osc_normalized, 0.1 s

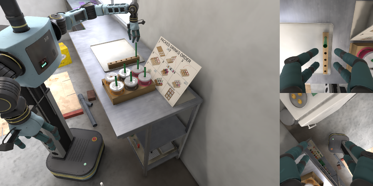R 308 -412 1188, 0 0 -100, -100 -9 0, 84, tips 18 -50 132, 19 50 131, -19 50 131, -19 -50 131. L 465 526 1101, 0 -1 -100, 58 -82 0, 34, tips 19 25 131, 19 -25 131, -19 -25 131, -19 25 131. Base. Camera 673 -648 1698, -9 71 -70, 99 14 1

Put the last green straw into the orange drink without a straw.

[0.000, 0.000, 0.000, 0.000, 0.000, 0.000, -0.50, 0.000, 0.000, 0.000, 0.000, 0.000, 0.000, 0.000, 0.000, 0.000, 0.000, 0.000, 0.000, 0.000, 0.000, 0.000, 0.000, 0.000, 0.000, 0.39, 0.000, 0.000, 0.000, 0.000, 0.000, 0.000, 0.000, 0.000, 0.000, 0.000, 0.000, 0.000, 0.000, 0.000, 0.000]
